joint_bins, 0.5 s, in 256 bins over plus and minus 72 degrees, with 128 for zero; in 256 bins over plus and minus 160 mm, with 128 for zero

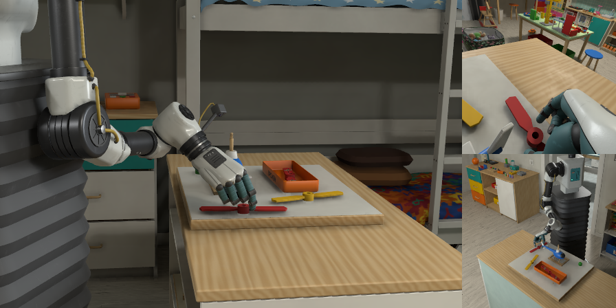R joints -15 7 97 -38 -85 135, 281 -417 48, 39 -23 -89, -50 -87 0, 26, tips 14 19 125, 15 76 125, 6 44 74, -10 40 66, -21 39 60. Torso joints 453. Base. Camera -952 -856 419, 92 35 -20, 36 -93 2

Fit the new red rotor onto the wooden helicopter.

128 128 126 128 130 129 59 128 133 128 128 124 128 128 128 128 128 128 128 128 128 128 128 128 128 128
